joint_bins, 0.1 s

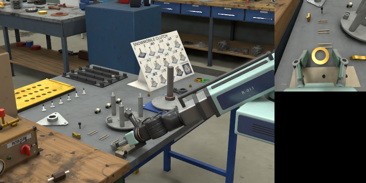R joints -39 63 27 51 -69 -34 -91, 613 299 19, 83 0 -56, 0 -100 -1, 70. Torso joints 701. Base. Camera -334 1342 795, 59 -72 -36, -78 -62 -2

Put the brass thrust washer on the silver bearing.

128 128 128 128 128 128 128 117 128 128 128 128
